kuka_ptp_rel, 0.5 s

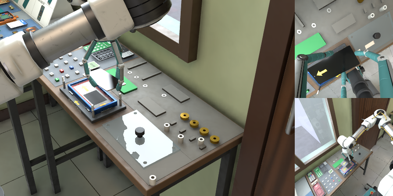R joints 121 18 -108 118 109 -80 -122, 471 5 96, -3 -15 -99, -82 -56 11, 77, tips 0 -43 199, 37 22 199, -43 24 200. Torso joints 263. Base. Camera 42 -926 782, 42 69 -59, 86 -51 1

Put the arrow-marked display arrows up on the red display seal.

PTP_REL {A1 -1.86, A2 -3.39, A3 -1.96, A4 0.91, A5 -1.98, A6 2.18, A7 3.91}
GRIP(62.0)
SET_index({index_x 0.3, index_y -1.4, index_z -0.7})
SET_middle({middle_x 0.4, middle_y 1.3, middle_z -0.6})
